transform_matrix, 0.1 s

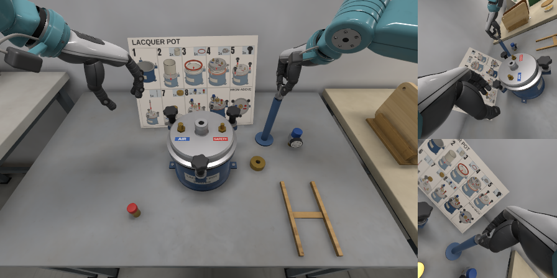R 611 -200 974, 0 0 -100, 99 17 0, 0, tips 15 37 124, 16 58 125, 6 44 68. L 500 177 1033, 0 0 -100, -71 70 0, 42, tips 15 -18 125, 21 -75 125, 4 -75 125. Base. Head 0 50. Camera 177 0 1281, 64 0 -77, 0 -100 0
right matrix: -0.172 0.985 0.000 0.611 0.985 0.172 -0.003 -0.200 -0.003 -0.001 -1.000 0.974; gripper: 0.000; thumb: 0.015 0.037 0.124; index: 0.016 0.058 0.125; middle: 0.006 0.044 0.068
left matrix: -0.700 -0.714 -0.003 0.500 -0.714 0.700 -0.004 0.177 0.005 -0.001 -1.000 1.033; gripper: 0.042; thumb: 0.015 -0.018 0.125; index: 0.021 -0.075 0.125; middle: 0.004 -0.075 0.125
base: 0.000 0.000 0.000
head: -0.002 0.873

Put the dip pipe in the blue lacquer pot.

right matrix: -0.171 0.985 -0.001 0.611 0.985 0.171 -0.003 -0.199 -0.003 -0.002 -1.000 0.987; thumb: 0.017 0.050 0.119; index: 0.019 0.043 0.119; middle: 0.007 0.044 0.065
left index: 0.022 -0.076 0.125; middle: 0.003 -0.075 0.125
